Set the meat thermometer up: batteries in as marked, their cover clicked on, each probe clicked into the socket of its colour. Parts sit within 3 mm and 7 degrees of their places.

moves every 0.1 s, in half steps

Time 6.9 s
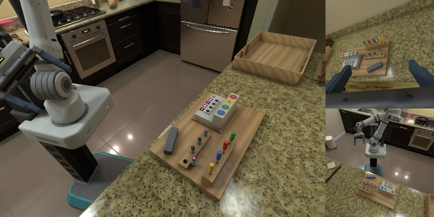C544 R433561332584550481458539418110e387504432

R500500500500500500460
R510504502494494504460
R523510507488486507460
R523510507488484507460
R512506503493492506460
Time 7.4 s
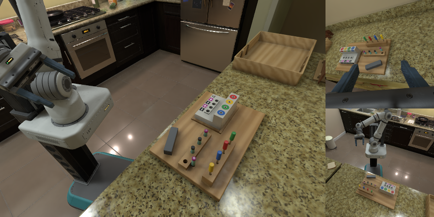C544 R437563333584553484464531412076e383503431

R503502499499498502460
R500500500500500500460
R500500500500500500464
hold
hold
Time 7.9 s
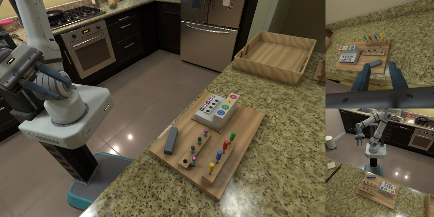C544 R437563333583553484464530412031e383503430

hold
hold
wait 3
R495504482490494506500
R490510464480486515500
R488512455474484518500
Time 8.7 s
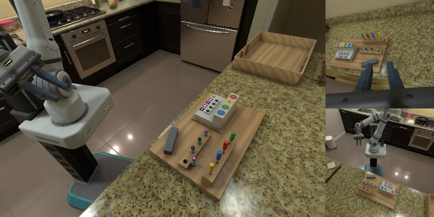C544 R436564330581556485467522408026e383502426

R487514456472482518500
R488514459472480518500
R492516456474478518500
R502514463476476518500
R510514474477474516500
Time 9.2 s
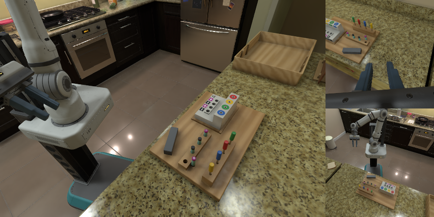C544 R434568318574565485485494401026e383497414

R518514482478470514500
R522512486478470514500
R527514489479470512500
R530512492480468510500
R530514492481468511500
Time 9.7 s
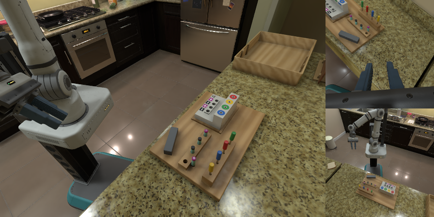C544 R440571315570571492516474405026e382495404

R530514492481468511500
R533514496482468509500
R533514496481468508500
R533514496481468507500
R535514497481468507500
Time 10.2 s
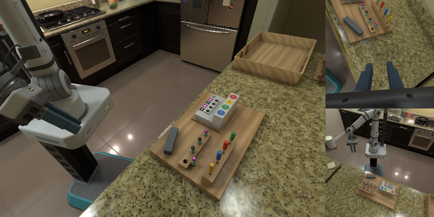C544 R449575313564577499546461420026e383494394

R537516497481466507500
R537516497481466507500
R538516500481468507500
R539516503481468507500
R539514503481466507500
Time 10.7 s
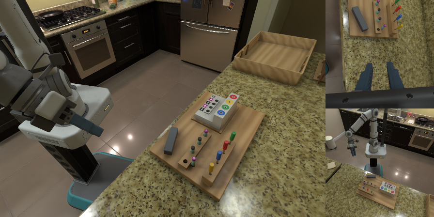C544 R459580313558581504570452447026e386493385

R539516501482466505500
R540516504482466505500
R539518505482466505500
R541518506481466502500
R541518506481466502500
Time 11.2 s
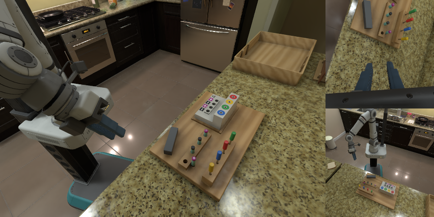C544 R470584314553585508584449481026e392494378

R542518509483466503500
R544516510483466503500
R543518512483466503500
R542518513483466503500
R544520514483466503500
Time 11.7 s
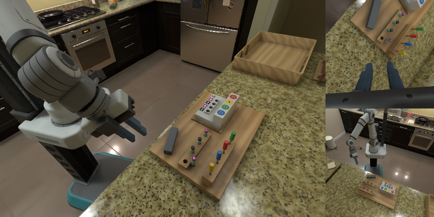C544 R482589317547588510586452517026e399496372

R544520514484466501500
R545518517484466501500
R543518521484464501500
R543520521482464500500
R543522521482466500500
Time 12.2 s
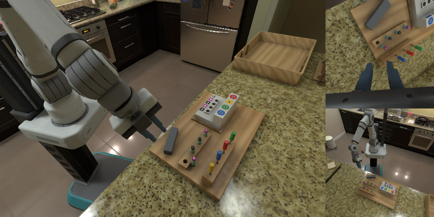C544 R494595322542590511575459552026e407498368

R544520523485466499500
R545520526485464499500
R544520528485464499500
R544520528485464499500
R544522529485466499500
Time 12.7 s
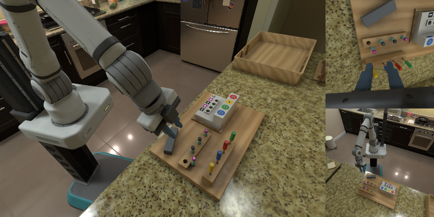C544 R506601329538592511553469579026e417501366

R543522531485466499500
R541522535485464499500
R543520536485464499500
R543522536485464499500
R542522538486464498500
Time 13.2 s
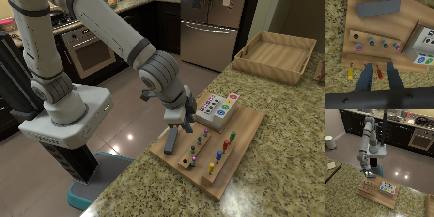C544 R518607338535593510523481596026e426504367

R541522539486464498500
R540522541486466498500
R539524543486464498500
R537524544487464498500
R532520540487470498500
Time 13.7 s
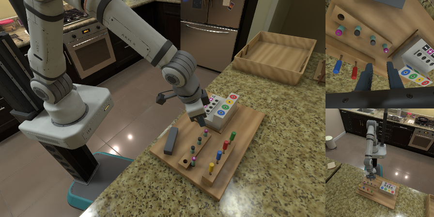C544 R528613349533594509489494599026e435508369

R527516533489476499500
R515508520494486499500
hold
hold
hold
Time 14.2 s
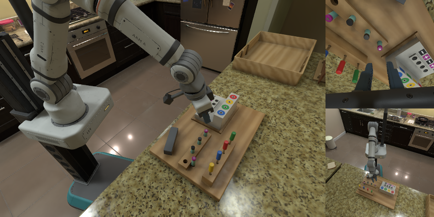C544 R532615354533594508478500597026e438510371

R504516502
R508536502
R514560504499500502500
R514572504
R510568502499500502500
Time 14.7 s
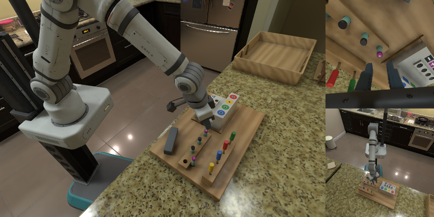C544 R535627355532595508478500597026e445515370

R504554500
R500536500
R499522502
R500510500
hold
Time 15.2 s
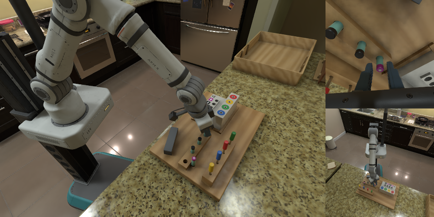C544 R535636355531595507478500598026e450519369

hold
R500498500500500500474
hold
R500500500
hold
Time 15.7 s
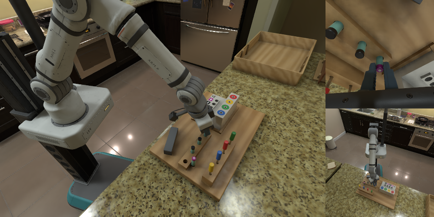C544 R535636355531595507478500597013e450519369

hold
hold
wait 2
R498482499
R500462500
R500436504500498500500
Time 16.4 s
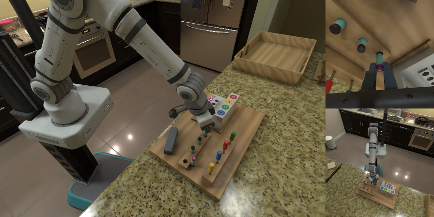C544 R535631355531595507478500597012e448518369

R502422514
R507434545500496500500
R514460582
R530484600500496500500
R542496604502494501500
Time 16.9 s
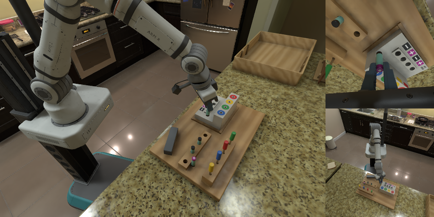C544 R540619373531595508474500597012e444513377

R550502599502494501500
R557504595500496500500
R556506593501496498500
R553510585501496498500
R538516560
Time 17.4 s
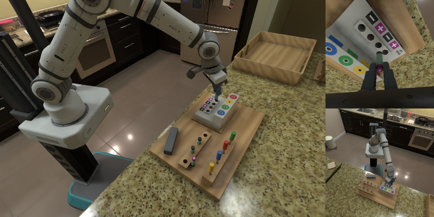C544 R554621397530595510471500596012e454520388

R523522535500498500500
R509516513
hold
hold
hold
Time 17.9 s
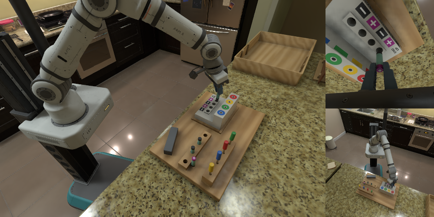C544 R556624400530595510470500595012e457524390

R498506499
R496514498
R496522498501500498500
R498528499
R500532500
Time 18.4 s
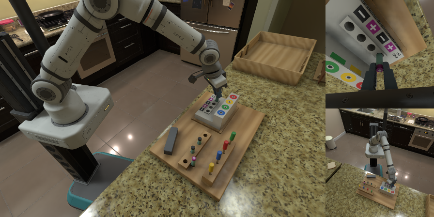C544 R555629400531595510470500595012e458525390

R500534500
R500528500
R498522499
hold
R500502500
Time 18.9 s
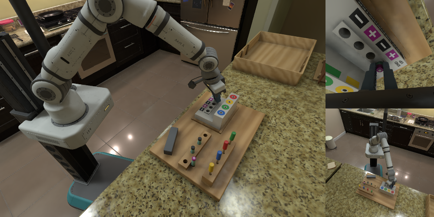C544 R556635400531595510470500595012e461527390

hold
hold
R500500500498500499510
R500500500498500499505
hold
hold
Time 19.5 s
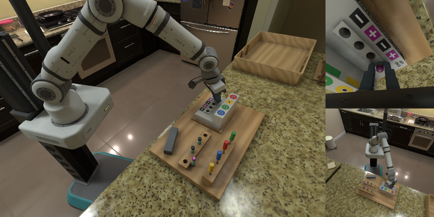C544 R556635400531595509470500595017e461528390

hold
hold
R498482499
R496460498
R490440484500504500500
R481438465499506502509
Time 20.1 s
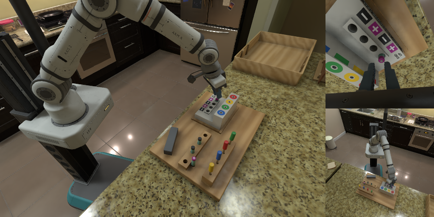C544 R554626397531595509472501596017e457524390

R469460439501506503500
R459486419502506501500
R453500407500506500500
R451504408499506502500
R452506409499506502500
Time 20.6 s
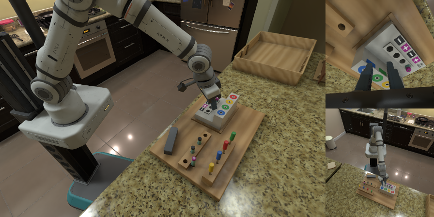C544 R543623375531595508477500597026e449516380

R452506409499508502500
R452506409499508502500
R452506411500506500500
R454510414500506500500
R460518421499506502500
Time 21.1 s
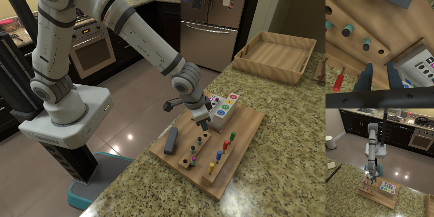C544 R530625351531595506483499599026e442513370

R474524448
R486528473497502501500
R495520491
R499506497500502500500
hold
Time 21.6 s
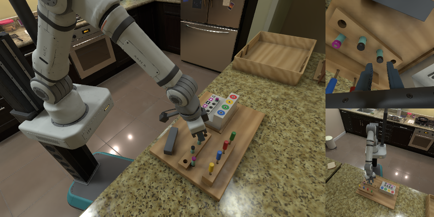C544 R528630345530595505485500599026e443514366

hold
hold
hold
R499516502
R501530503
R502532501
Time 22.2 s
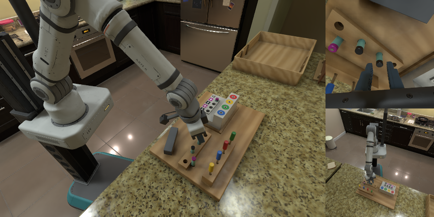C544 R528634346530595505485500599026e445516366

R500524500
hold
R498502499
hold
R500500500500500500474
hold
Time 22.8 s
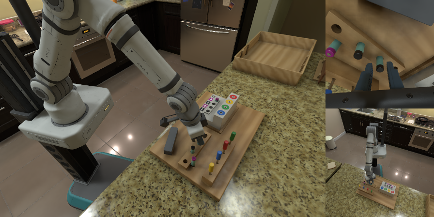C544 R528636346531595505485500599025e446517365

hold
hold
hold
hold
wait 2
R500484500
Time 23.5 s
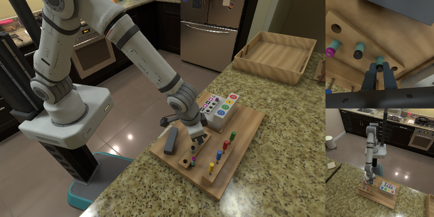C544 R528636346531595505485500599012e446517365

R500466500
R500444500500498500500
R502432505500496500500
R511434532500494500500
R522448561500494500500
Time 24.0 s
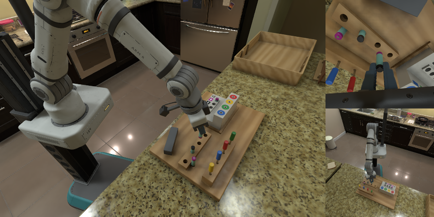C544 R529622348531595506483500598012e440512368

R531472583500492500500
R536492592502492501500
R540502594502492501500
R544502594501492498500
R545502592501492498500
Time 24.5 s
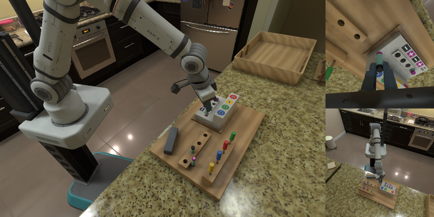C544 R539619372530595508476500597012e444513378

R548502589501492498500
R548506585500494500500
R545510577500494500500
R532518553
R518522528503498499500
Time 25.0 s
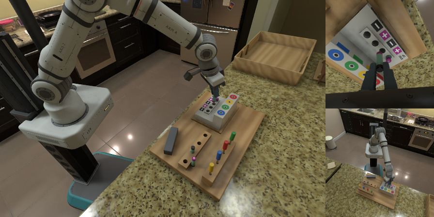C544 R550621393529595509470500595012e453519387

R506514512
hold
hold
hold
hold
hold
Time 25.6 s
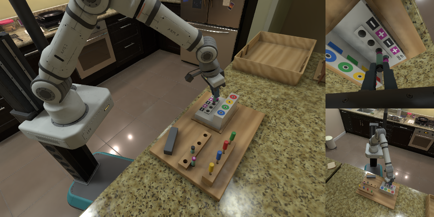C544 R551623395530595510470499595012e454521387

R500508500498500499500
R501516498496500500500
R500524500
R500528500
R498532499
